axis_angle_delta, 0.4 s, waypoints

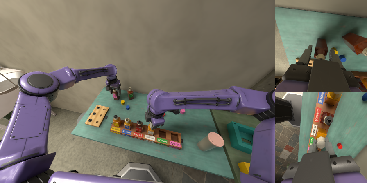R 351 -55 881, 0 0 -100, 95 31 0, 28. L 615 227 823, 0 0 -100, -22 -97 0, 60. Base. Head 5 46. Camera 129 6 1360, 69 6 -72, 9 -100 0

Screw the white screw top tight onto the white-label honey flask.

right position: 0.0 0.1 -0.4; rotation: 0.00 0.00 -1.00 59.1; gripper: 1.8
left position: 0.1 0.0 0.0; rotation: -0.81 0.58 0.06 0.1
base: 0.0 0.0 0.0
head: 0.1 0.0
